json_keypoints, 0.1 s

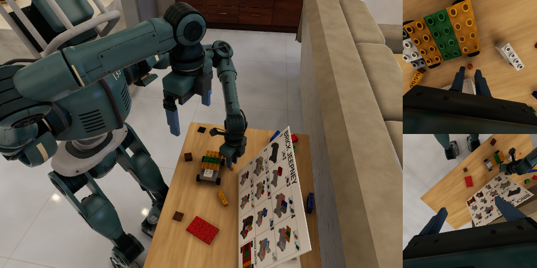R 416 15 505, 0 0 -100, 0 100 0, 110. L 390 284 43, 0 -1 -100, 16 99 -1, 24. Base. Camera 723 -373 929, -42 58 -70, 83 56 -3
{"right": {"points": [416.4, 14.8, 625.4, 416.4, -50.2, 505.4, 416.4, 79.8, 505.4]}, "left": {"points": [390.9, 284.6, 162.5, 393.7, 305.3, 42.4, 386.9, 262.2, 42.7]}, "base": [0.0, 0.0, 0.000]}

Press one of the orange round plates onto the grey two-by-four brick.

{"right": {"points": [416.3, 14.8, 625.3, 416.4, -50.2, 505.3, 416.4, 79.8, 505.3]}, "left": {"points": [390.5, 284.5, 152.5, 393.7, 305.3, 32.4, 386.8, 262.2, 32.7]}, "base": [0.1, 0.0, 0.000]}
